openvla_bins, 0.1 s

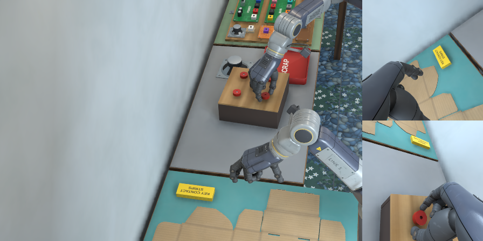R 276 -85 1818, 10 73 68, -77 49 -41, 20, tips 16 23 124, 15 71 125, 6 43 72, -10 40 64, -21 39 56. L 203 152 1475, 10 73 67, 98 4 -19, 96, tips 15 12 123, 23 -106 124, 6 -106 125, -10 -40 66, -21 -39 60. Base. Camera 1288, -10 -73 -67

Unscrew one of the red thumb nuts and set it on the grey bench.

128 128 128 132 151 150 52 128 128 128 128 128 128 128 128 128 128 128 129 128 128 129 128 128 128 128 128 128 255 128 128 128 128 128 128 128 128 128 128 128 128 128 128 128 128 128 128
